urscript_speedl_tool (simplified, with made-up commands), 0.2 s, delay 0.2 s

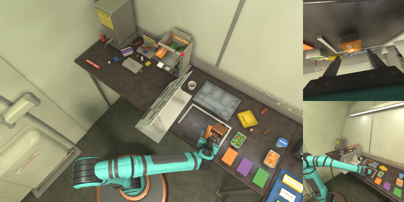R 283 1092 329, 36 60 71, -89 0 46, 80. Base. Camera 2041, -6 88 47, 100 6 0

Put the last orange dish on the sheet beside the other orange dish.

speedl(in_tool([0.041, 0.002, 0.031, 0.00, 0.00, 0.00]), a=5)
rq_move(70)
set_base([0.000, 0.000, 0.00])
